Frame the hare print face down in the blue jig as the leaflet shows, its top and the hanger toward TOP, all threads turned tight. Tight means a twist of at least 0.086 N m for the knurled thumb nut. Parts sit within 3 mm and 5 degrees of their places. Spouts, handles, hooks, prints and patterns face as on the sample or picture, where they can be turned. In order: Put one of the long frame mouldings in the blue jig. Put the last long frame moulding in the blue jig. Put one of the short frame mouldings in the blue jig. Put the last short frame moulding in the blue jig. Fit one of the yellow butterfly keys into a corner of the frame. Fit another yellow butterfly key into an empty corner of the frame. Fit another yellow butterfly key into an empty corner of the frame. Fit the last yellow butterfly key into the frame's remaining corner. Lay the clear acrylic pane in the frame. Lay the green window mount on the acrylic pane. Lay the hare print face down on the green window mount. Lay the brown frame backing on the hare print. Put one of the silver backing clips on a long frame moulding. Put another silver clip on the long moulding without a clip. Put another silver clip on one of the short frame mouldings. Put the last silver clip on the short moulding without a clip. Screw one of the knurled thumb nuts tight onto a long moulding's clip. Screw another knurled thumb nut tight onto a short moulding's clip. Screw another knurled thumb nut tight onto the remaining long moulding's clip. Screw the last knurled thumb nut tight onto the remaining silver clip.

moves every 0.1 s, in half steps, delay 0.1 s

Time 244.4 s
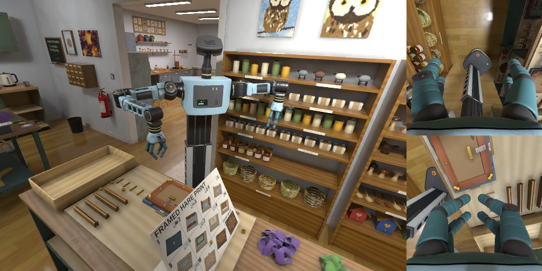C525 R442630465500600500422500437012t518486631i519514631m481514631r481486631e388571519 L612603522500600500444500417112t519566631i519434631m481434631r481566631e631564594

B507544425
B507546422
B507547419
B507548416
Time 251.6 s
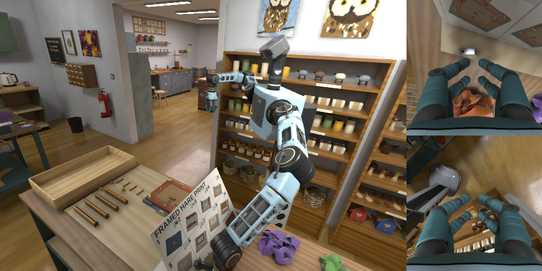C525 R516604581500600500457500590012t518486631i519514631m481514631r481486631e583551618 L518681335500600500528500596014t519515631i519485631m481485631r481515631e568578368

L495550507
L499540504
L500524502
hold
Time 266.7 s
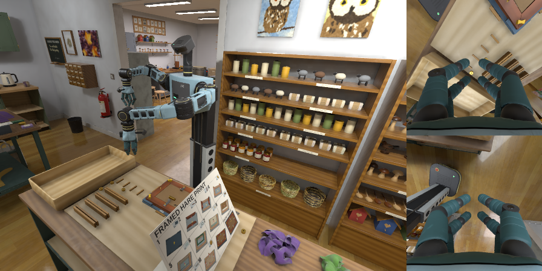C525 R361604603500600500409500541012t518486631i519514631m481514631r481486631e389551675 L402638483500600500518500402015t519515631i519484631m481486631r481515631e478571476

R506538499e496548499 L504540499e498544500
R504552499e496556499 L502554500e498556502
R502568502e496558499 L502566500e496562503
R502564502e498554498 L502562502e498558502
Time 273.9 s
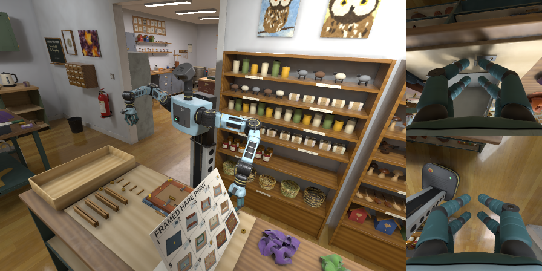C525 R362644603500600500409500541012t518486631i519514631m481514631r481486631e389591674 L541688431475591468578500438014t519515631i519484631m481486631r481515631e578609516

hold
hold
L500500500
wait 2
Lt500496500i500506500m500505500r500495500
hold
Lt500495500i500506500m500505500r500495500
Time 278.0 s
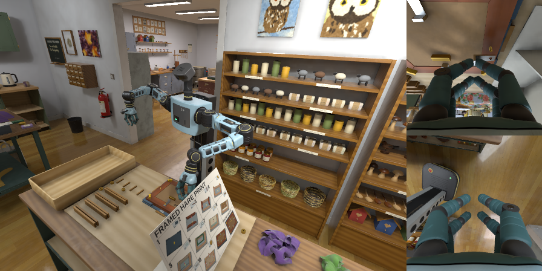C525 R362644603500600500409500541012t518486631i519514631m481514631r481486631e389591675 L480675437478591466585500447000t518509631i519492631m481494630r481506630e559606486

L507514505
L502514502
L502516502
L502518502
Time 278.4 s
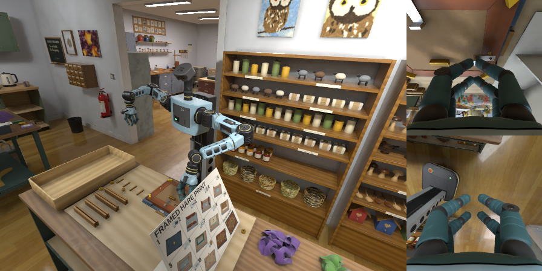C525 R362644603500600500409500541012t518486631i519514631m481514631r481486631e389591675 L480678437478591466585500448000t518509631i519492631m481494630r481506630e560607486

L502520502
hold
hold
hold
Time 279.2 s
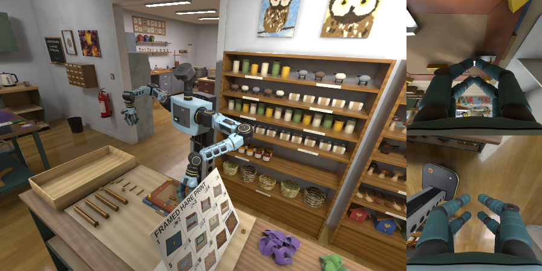C525 R362644603500600500409500541012t518486631i519514631m481514631r481486631e389591675 L481681437478591466585500448000t518509631i519492631m481494630r481506630e559607486

Lt501500500i500501500m500501500r500501500
Lt500502500i500498500m500498500r500502500
Lt500505500i500496500m500496500r500504500
Lt500507500i500493499m500494500r500506500
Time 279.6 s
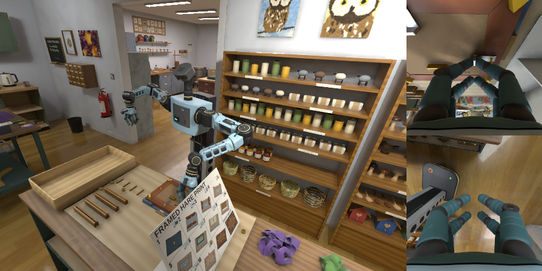C525 R362644603500600500409500541012t518486631i519514631m481514631r481486631e389591674 L480681437478591466585500447003t518510631i519491632m481492630r481508630e559607486

Lt500507500m500494500
Lt500506501i500496500m500495501r500504501
Li500499500
L502496502r500502501
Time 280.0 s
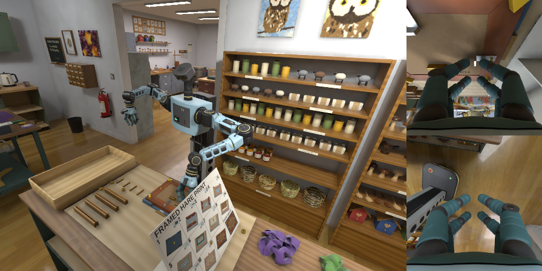C525 R362644603500600500409500541012t518486631i519514631m481514631r481486631e389591674 L480681437478591466585500448015t518516631i519485631m481486631r481513631e559607486

L502492500r500501500
L504480501498498500500
L513466504498494500500t500498500
L536458509500486500500t500497500
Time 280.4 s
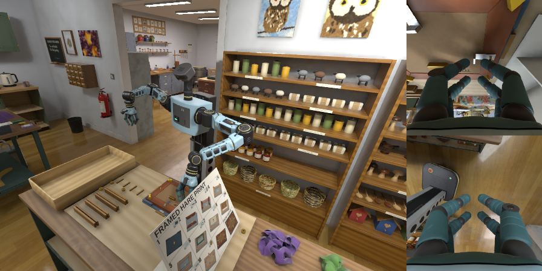C525 R362644603500600500409500541012t518486631i519514631m481514631r481486631e389591674 L481679437478591465585500448017t518518631i519485631m481486631r481515631e559607486

L568460513500474500500
L597466513500462500500
L617474512500454500500e557504579
L626480505500452500500
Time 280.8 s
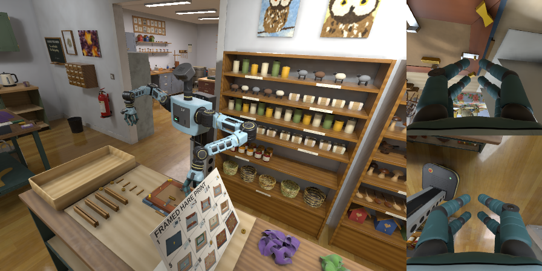C525 R362644603500600500409500541012t518486631i519514631m481514631r481486631e389591675 L492673439484591462592500461014t518515631i519485631m481485631r481515631e566606493

L631488498500450498500
L632498488500450498500
L631508480500450498500
L624518475500452498500e518504544
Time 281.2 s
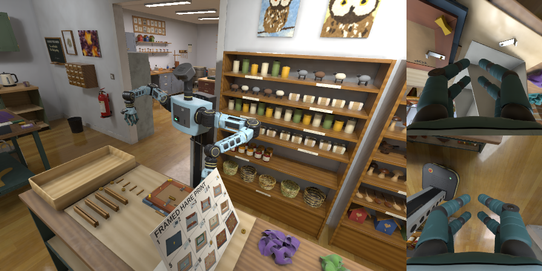C525 R362644603500600500409500541012t518486631i519514631m481514631r481486631e389591674 L513671438495591459599500488014t518515631i519485631m481485631r481515631e574606506

L611524473500456500500
L592526475500462500500
L568524483500470498500
L543518490500482498500
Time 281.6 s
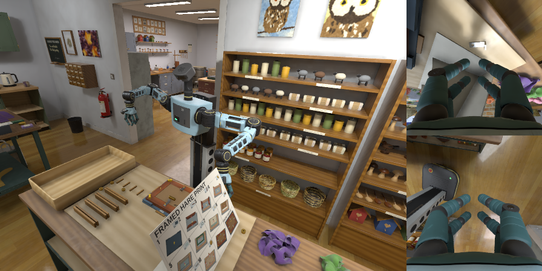C525 R362644603500600500409500541012t518486631i519514631m481514631r481486631e389591674 L531675434505591459599501512014t518515631i519485631m481485631r481515631e576607512

L522510495500490498500
hold
hold
hold
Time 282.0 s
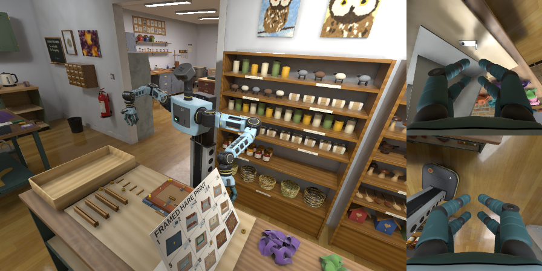C525 R362644603500600500409500541012t518486631i519514631m481514631r481486631e389591674 L535677432508591460598500519014t518515631i519485631m481485631r481515631e577607512

L503512504
L505526503500502500500
L506544503
L506552501
L505550503
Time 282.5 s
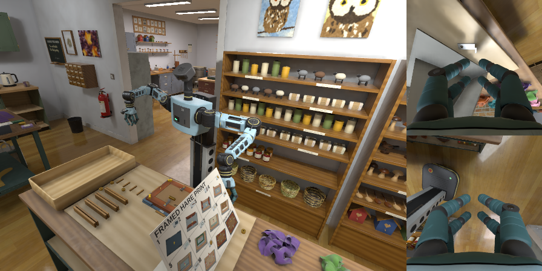C525 R362644603500600500409500541012t518486631i519514631m481514631r481486631e389591674 L535680433508591460598500518014t518515631i519485631m481485631r481515631e576607512

L503540504
L501524504
hold
hold
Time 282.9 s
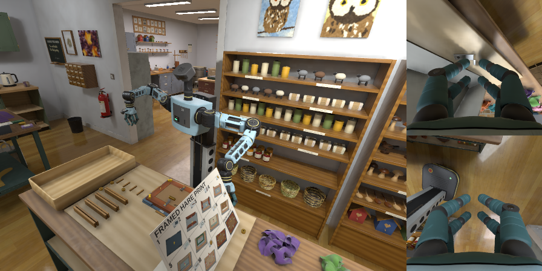C525 R362644603500600500409500541012t518486631i519514631m481514631r481486631e389591674 L536688433508591460598500518014t518515631i519485631m481485631r481515631e575607509

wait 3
L502500500i500499501
hold
hold
Lt500494500i500504501m500505500r500495500
Li500505500
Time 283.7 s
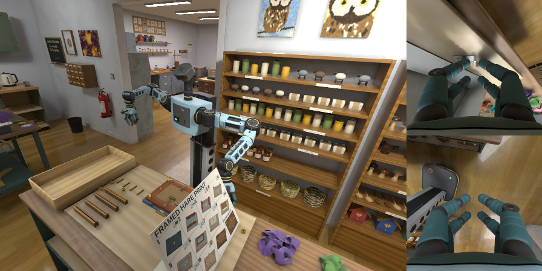C525 R362644603500600500409500541012t518486631i519514631m481514631r481486631e389591674 L536688433507591460598500518014t518515631i519485631m481485631r481515631e575607509

Lt500494500i500505500m500505500
Lt500494500i500506500m500505500r500495500
Lt500499500i500505500m500505500r500495500
Li500505500m500505500r500495500
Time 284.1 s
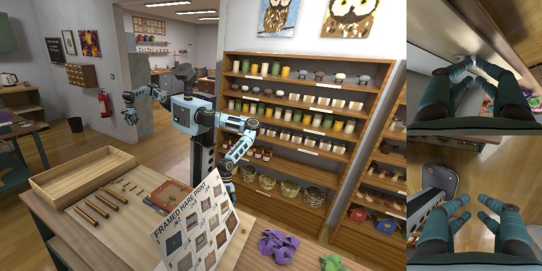C525 R362644603500600500409500541012t518486631i519514631m481514631r481486631e389591674 L536688433508591460598500518002t518509632i519491631m481491631r481510631e575607509

Lt500496498i500503499m500502499r500498499
Lt500492497i500507497m500506497r500494497
Lt500488495i500511494m500511494r500490494
Li500512494m500512494r500489494
L500498500
L498484500i500513494
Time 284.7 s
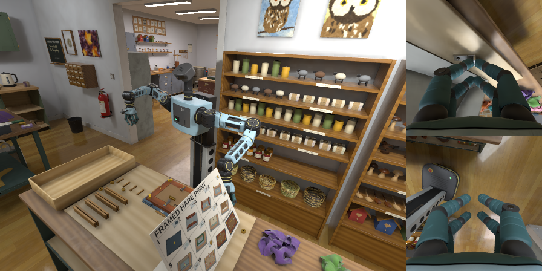C525 R362644603500600500409500541012t518486631i519514631m481514631r481486631e389591674 L536688433508591460598500518000t518507631i519492631m481494630r481506630e575607509

L492468503500502500500e506502513
L465454511500510500500t500493497i500509496m500507496r500494497e503502508
L434450519500518502500t500495498i500506497m500504498r500497498e497502496
L401452528500526500500e491498479
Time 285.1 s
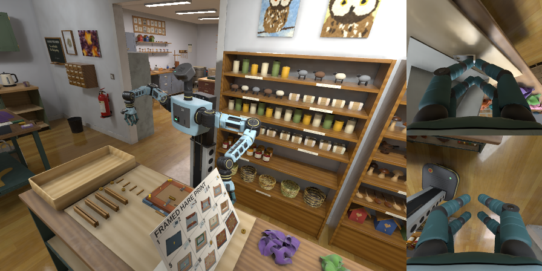C525 R362644603500600500409500541012t518486631i519514631m481514631r481486631e389591674 L534684433507591460599500517000t518507631i519492631m481494630r481506630e576607511

L383456532500530500500i500507497r500495498e486502468
L371464534500532500500i500509496m500506497
L368470536500532502500t500493497i500510495m500507496r500493497
L368478536500532502500t500492497i500512495m500509496r500491496
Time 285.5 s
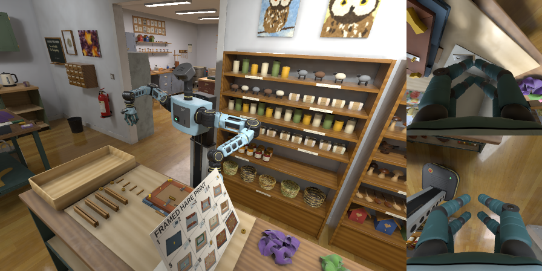C525 R362644603500600500409500541012t518486631i519514631m481514631r481486631e389591674 L516677438501591459600500501000t518507631i519491631m481494630r481507630e574607506

L368482536500532502500i500513494r500490495
L366486536500532500500i500511495r500491496
L366490538500532500500i500513495m500509496r500490496
L366494538500532500500t500491496i500514493m500511495r500489495
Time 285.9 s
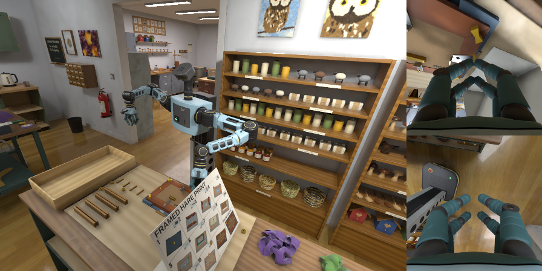C525 R362644603500600500409500541012t518486631i519514631m481514631r481486631e389591674 L494673443493591460599500483000t518507631i519492631m481495630r481506630e567607495

L366498538500534502500t500492496i500513494m500509495r500491496
L366500536500534502500t500491496i500514493m500511495r500490495
L368504536502532502500
L376506535500530502500
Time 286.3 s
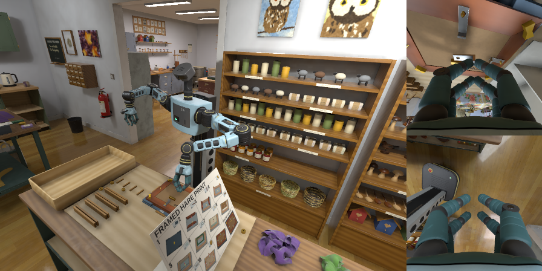C525 R362644603500600500409500541012t518486631i519514631m481514631r481486631e389591674 L472673450486591461594499465000t518507631i519492631m481495630r481506630e554606481

L385508532500528502500e402498449
L411508526500522502500
L436506519500516502500
L465504511500510502500
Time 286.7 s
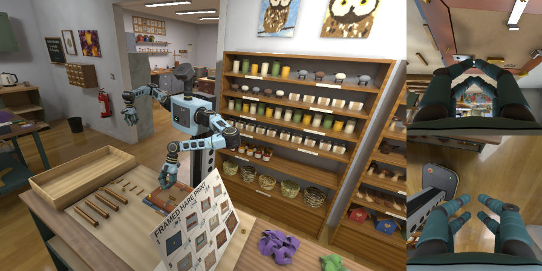C525 R362644603500600500409500541012t518486631i519514631m481514631r481486631e389591675 L452674455480591464587500451000t518507631i519492631m481495630r481506630e538606472

Lt500494498i500510496m500507497r500493497
Lt500496499i500507498m500503499r500497499
L502498502i500507497
Lm500504498
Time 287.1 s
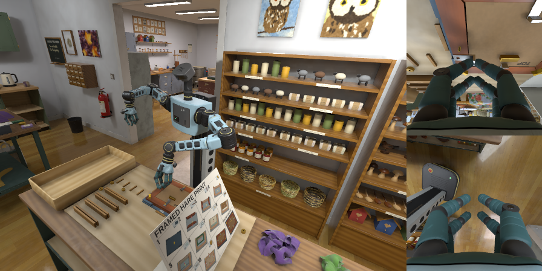C525 R362644603500600500409500541012t518486631i519514631m481514631r481486631e389591675 L447675456478591466585500447000t518507632i519492631m481494630r481506630e534606471

hold
L502502502500498500500
L507510505500492500500
L507514507
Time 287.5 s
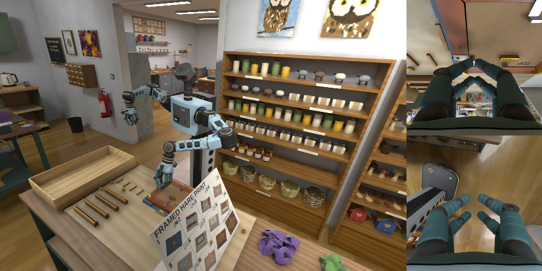C525 R362644603500600500409500541012t518486631i519514631m481514631r481486631e389591675 L448675456478591466585500447000t518507632i519491631m481494630r481507630e534606471

L507516507500492500500
L503514504
L502514502
L502516500500500500500
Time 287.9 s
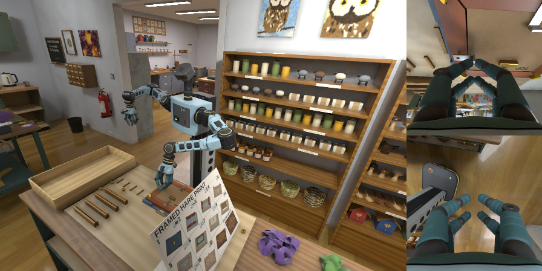C525 R362644603500600500409500541012t518486631i519514631m481514631r481486631e389591675 L448678457480591465587500451000t518507632i519491631m481494630r481507630e533607471

L502520502
L502518502
hold
hold
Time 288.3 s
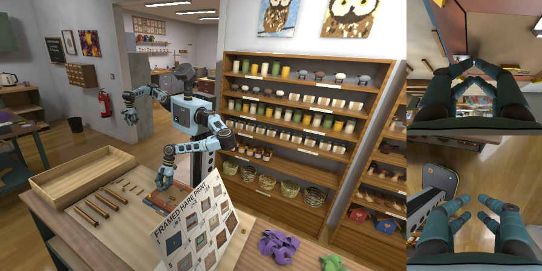C525 R362644603500600500409500541012t518486631i519514631m481514631r481486631e389591675 L448681457480591465587500451000t518508632i519492631m481494630r481507630e532608470

Lm500505498r500495498
Lt500494497i500509496m500506497r500494497
Lt500493497i500510496m500507497r500493497
Lt500492496i500511495m500509496r500491496
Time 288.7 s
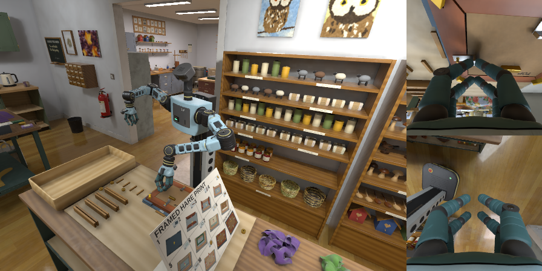C525 R362644603500600500409500541012t518486631i519514631m481514631r481486631e389591675 L448681457480591465587500451000t518508632i519492631m481494630r481507630e532608470

Lt500496498i500506497m500504498r500496498
Lt500500501i500499500m500499500r500501500
Lt500502500i500498500m500497500r500503500
Lt500504500i500495500m500496500r500504500
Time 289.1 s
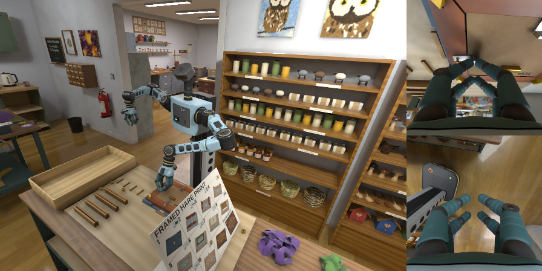C525 R362644603500600500409500541012t518486631i519514631m481514631r481486631e389591675 L448681457480591465587500451000t518508632i519492631m481494630r481507630e532608470

Lt500511499i500489500m500490500r500510500
Lt500514499i500482500m500487500r500512500
Lt500510499i500481500r500511500
Li500484501r500507501
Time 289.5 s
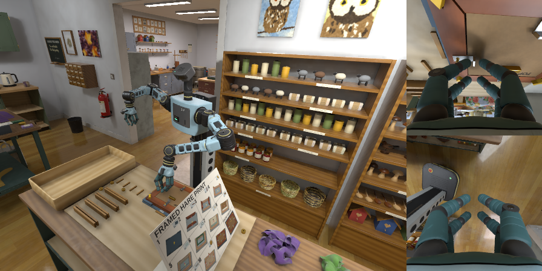C525 R362644603500600500409500541012t518486631i519514631m481514631r481486631e389591675 L448681457480591465587500451018t518518632i519484630m481485631r481515630e532608470

Lt500501500i500487501m500496501
Li500487501
L498494502i500487502
L496488503t500499500
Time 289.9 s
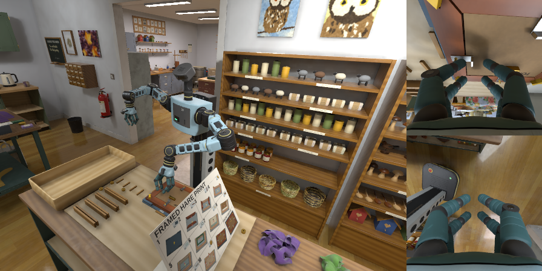C525 R362644603500600500409500541012t518486631i519514631m481514631r481486631e389591674 L449681457480591465587500451029t518523631i519478629m481478631r481522631e533608470

L501472504i500487503
L511452505500496502500
L529430508502490502500
L554412513504484501500i500499501
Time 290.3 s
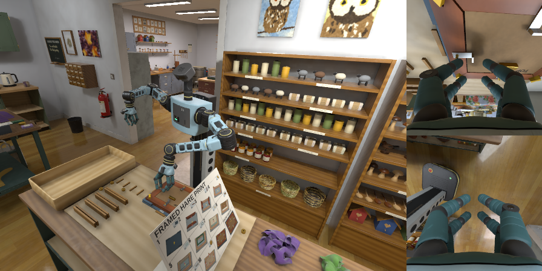C525 R362644603500600500409500541012t518486631i519514631m481514631r481486631e389591675 L449678457480591465587500451036t518522631i519470631m481478631r481522631e534607471

L577402514506480501500i500509500
L591398516506478499500i500511499
L599398515506476499500i500509499
L601400515508476499500
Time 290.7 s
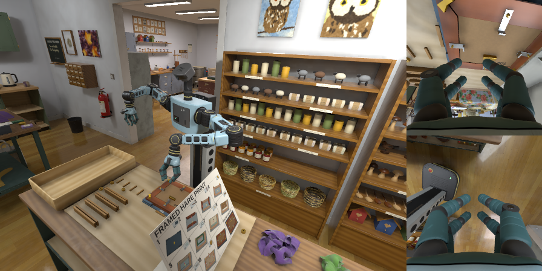C525 R362644603500600500409500541012t518486631i519514631m481514631r481486631e389591675 L459663459482592465592502460033t518522631i519473632m481478631r481522631e545605476

L605406512508476499500
L610410509508476499500
L616418504508474499500e568524571
L621424502508474497500
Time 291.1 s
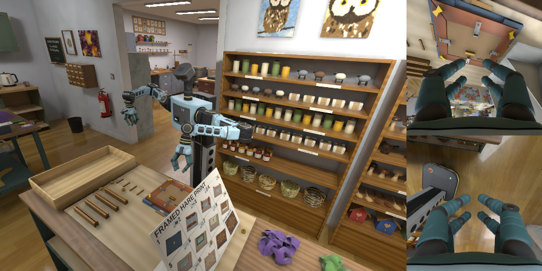C525 R362644603500600500409500541012t518486631i519514631m481514631r481486631e389591675 L476647461487593467596504472028t518522631i519477631m481478631r481522631e559605486

L627434497508474497500
L630442494508476497500
L636454488508476497500e547524580
L637466481508476497500e546502587
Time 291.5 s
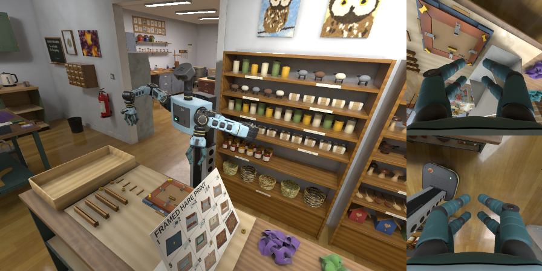C525 R362644603500600500409500541012t518486631i519514631m481514631r481486631e389591674 L496636460492595469599504486028t518522631i519477631m481478631r481522631e569610498

L640480473508474497500e545480593
L639494465508474497500e539460592
L635508455507474495500
L630522448507476495500
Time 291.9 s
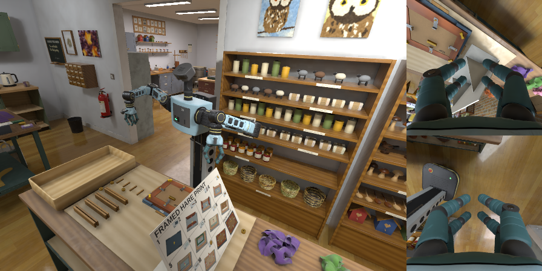C525 R362644603500600500409500541012t518486631i519514631m481514631r481486631e389591674 L518632456496596473600504500028t518522631i519477631m481478631r481522631e577609513

L621538437507476495500
L612552430505476495500
L600564422505476495500e494498489
L590574417503480495500
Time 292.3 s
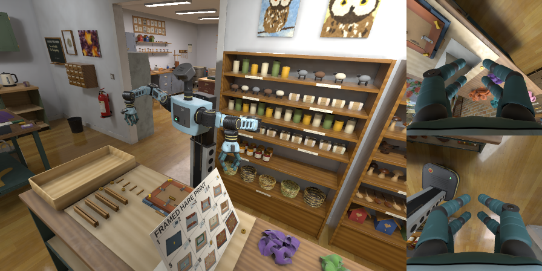C525 R362644603500600500409500541012t518486631i519514631m481514631r481486631e389591674 L538637447501597478599502513028t518522631i519477631m481478631r481522631e579605519

L575580411503486495500
L562586405
L547590401
L535592398
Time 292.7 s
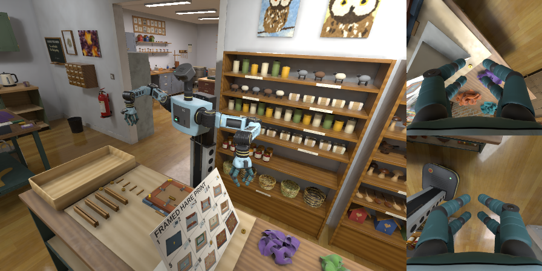C525 R362644603500600500409500541012t518486631i519514631m481514631r481486631e389592674 L551649433504598481598500522028t518522631i519477631m481478631r481522631e577605513

L522592396
L512590395
L502586397
L493580402
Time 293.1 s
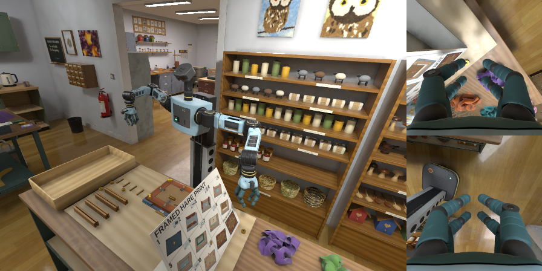C525 R362644603500600500409500541012t518486631i519514631m481514631r481486631e389592674 L555665416504598482597500522028t518522631i519477631m481478631r481522631e571605500

L488566415
L489550435
L492530459496500499500
L497514480
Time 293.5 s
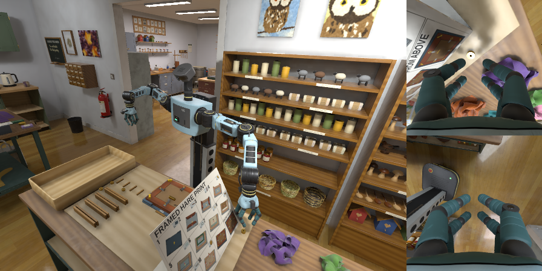C525 R362644603500600500409500541012t518486631i519514631m481514631r481486631e389592674 L553676401504598481597500522028t518522631i519477631m481478631r481522631e559607486

hold
hold
hold
hold
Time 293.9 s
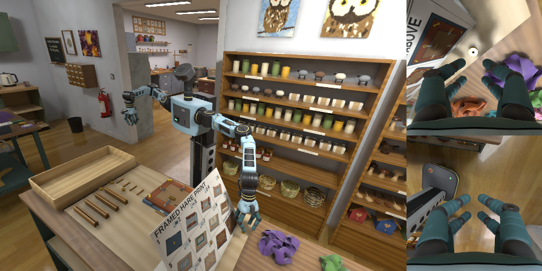C525 R362644603500600500409500541012t518486631i519514631m481514631r481486631e389592675 L553678398505598480597500522028t518522631i519477631m481478631r481522631e557607484

L498512500
L498526498
L497544496
L497552496498498500500
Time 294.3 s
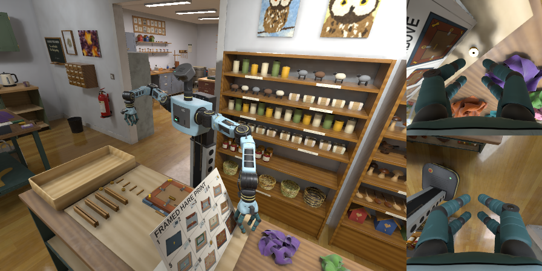C525 R362644603500600500409500541012t518486631i519514631m481514631r481486631e389592674 L553680398505598480597500523028t518522631i519477631m481478631r481522631e556607483

L498548498
L498538500
L500522502
hold
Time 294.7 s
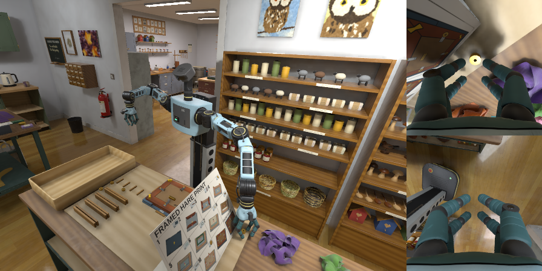C525 R362644603500600500409500541012t518486631i519514631m481514631r481486631e389592674 L552688397505598480597500523028t518522631i519477631m481478631r481522631e553609481

hold
hold
Lt500495500i500505500m500506500r500494500
hold
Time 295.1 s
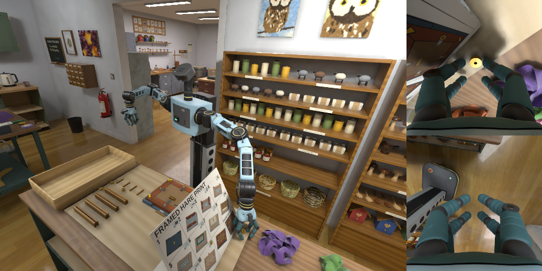C525 R362644603500600500409500541012t518486631i519514631m481514631r481486631e389592674 L552690397505598479597500523028t518522631i519478631m481478631r481522631e552609480

Lt500495500i500505500m500506500r500494500
L503500504t500495500i500506500m500506500r500494500
Lt500495500i500506500m500506500r500494500
Lt500495500m500506500r500494500
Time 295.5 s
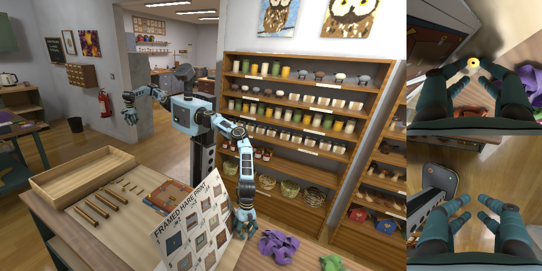C525 R362644603500600500409500541012t518486631i519514631m481514631r481486631e389592674 L552689397505598479597500523018t518515631i519481632m481485631r481515631e552609480

Lt501500500i500502500m500506500r500494500
Li500502499m500506500r500494500
Lm500506500r500494500
Lt500495499i500508498m500505498r500496498
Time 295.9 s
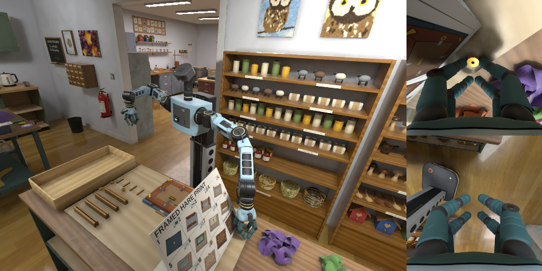C525 R362644603500600500409500541012t518486631i519514631m481514631r481486631e389592674 L552689397505598479597500524018t519515632i519481632m481492632r481508631e552609480

Lt499489496i500517494m500511494r500489494
Lt499485494i500524490m500519489r500482489
L502498502t500485493i500526488m500520488r500480488
L502484502t500485493
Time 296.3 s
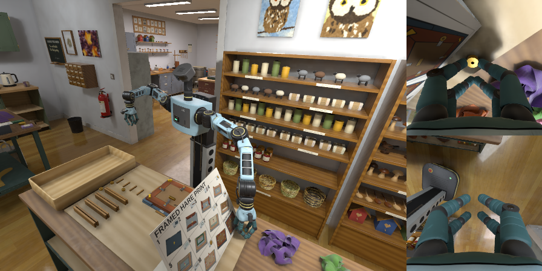C525 R362644603500600500409500541012t518486631i519514631m481514631r481486631e389592674 L552689397505598479597500524014t518512631i519482631m481495630r481505630e552609480

L503466504500502500500
L506444517500504500500t500490496i500519492m500513493r500487493
L515430538500508500500t500494498i500513496m500507496r500493496
Re498500500 L528424569500512500500t500493498i500515495m500509496r500491496e579490576
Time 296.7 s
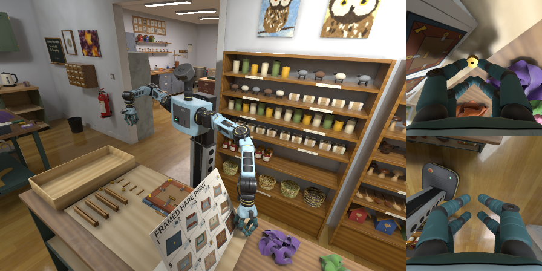C525 R362644603500600500409500541012t518486631i519514631m481514631r481486631e389592674 L553686398505598480597500523014t518512631i519482631m481495630r481505630e555608482

L535422594500516500500t500491497i500517494m500511495r500489495
L531426613500518500500t500489495i500519492m500513493r500487493
L521430622500520500500t500487495i500521492m500516492r500484492
L499436627502520500500t500486493i500523490m500517490r500483490
